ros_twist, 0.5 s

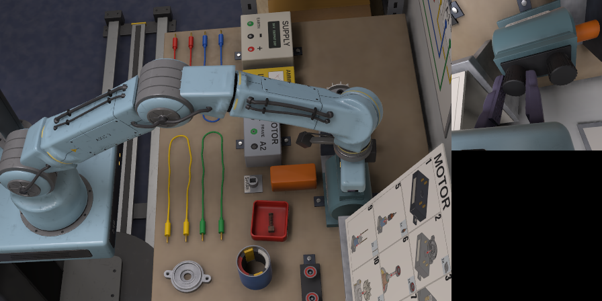R 705 -51 145, 0 0 -100, 7 100 0, 27. Camera 606 -788 1434, -10 53 -84, 99 0 -11

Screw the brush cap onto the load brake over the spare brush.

twist: {linear: {x: 0.020, y: -0.016, z: 0.000}, angular: {x: 0.01, y: -0.02, z: -2.13}}
gripper: {position: 0.015}
